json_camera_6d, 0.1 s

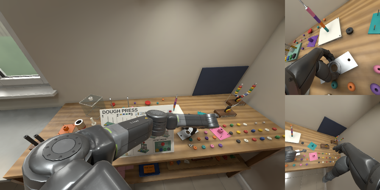R 516 -34 288, 1 80 59, 42 -54 73, 96, tips 15 -12 123, 21 106 124, 4 106 125, -13 107 122, -28 104 102. L 330 256 692, 5 86 51, 47 43 -77, 44, tips 15 -16 124, 24 -74 125, 6 -75 125, -10 -40 60, -21 -39 54. Base. Head 40 36. Camera 644, -1 -80 -59
{"right": {"position": [0.516, -0.034, 0.288], "rotation": [-0.909, -0.242, 0.340, 0.418, -0.542, 0.729], "gripper": 0.096, "thumb": [0.015, -0.012, 0.123], "index": [0.021, 0.106, 0.124], "middle": [0.004, 0.106, 0.125], "ring": [-0.013, 0.107, 0.122], "little": [-0.028, 0.104, 0.102]}, "left": {"position": [0.330, 0.256, 0.692], "rotation": [0.883, -0.280, 0.376, 0.466, 0.434, -0.771], "gripper": 0.044, "thumb": [0.015, -0.016, 0.124], "index": [0.024, -0.074, 0.125], "middle": [0.006, -0.075, 0.125], "ring": [-0.010, -0.040, 0.060], "little": [-0.021, -0.039, 0.054]}, "base": [0.000, 0.000, 0.000], "head": [0.697, 0.630]}

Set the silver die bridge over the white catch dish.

{"right": {"position": [0.517, -0.034, 0.288], "rotation": [-0.909, -0.241, 0.341, 0.418, -0.541, 0.730], "gripper": 0.096, "thumb": [0.015, -0.012, 0.123], "index": [0.021, 0.106, 0.124], "middle": [0.004, 0.106, 0.125], "ring": [-0.013, 0.107, 0.122], "little": [-0.028, 0.104, 0.102]}, "left": {"position": [0.320, 0.220, 0.685], "rotation": [0.891, -0.269, 0.365, 0.451, 0.440, -0.777], "gripper": 0.029, "thumb": [0.017, -0.045, 0.117], "index": [0.023, -0.061, 0.123], "middle": [0.006, -0.061, 0.121], "ring": [-0.010, -0.041, 0.057], "little": [-0.021, -0.040, 0.053]}, "base": [0.000, 0.000, 0.000], "head": [0.696, 0.629]}
